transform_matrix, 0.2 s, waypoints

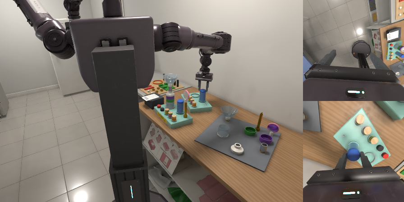R 437 -551 137, 0 0 -100, 57 82 0, 42. L 483 251 507, 0 0 -100, 0 -100 0, 110. Base. Camera -729 -56 662, 89 -9 -44, -12 -99 -5
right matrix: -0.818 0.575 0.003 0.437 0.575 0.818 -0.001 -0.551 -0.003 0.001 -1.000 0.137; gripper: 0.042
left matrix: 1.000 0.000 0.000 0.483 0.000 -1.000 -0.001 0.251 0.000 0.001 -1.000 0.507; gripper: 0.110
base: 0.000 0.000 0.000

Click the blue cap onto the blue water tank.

right matrix: -0.818 0.575 0.000 0.437 0.575 0.818 0.001 -0.551 0.001 0.001 -1.000 0.136; gripper: 0.072
left matrix: 1.000 0.000 -0.001 0.483 0.000 -1.000 -0.001 0.251 -0.001 0.001 -1.000 0.507
